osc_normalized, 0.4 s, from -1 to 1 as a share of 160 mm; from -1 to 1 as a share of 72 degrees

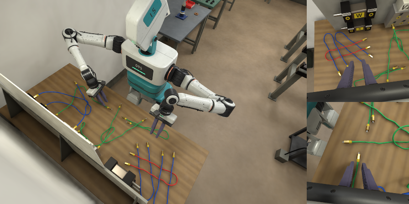R 339 -157 60, -5 31 -95, 99 17 0, 26. L 400 301 240, 36 0 -93, 0 -100 0, 26. Base. Camera 767 444 1095, -51 -26 -82, -56 83 9

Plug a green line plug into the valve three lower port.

[-0.021, 0.143, -0.158, 0.010, 0.000, 0.000, 0.60, 0.000, 0.000, 0.000, 0.000, 0.000, 0.000, 0.59, 0.000, 0.000, 0.000]
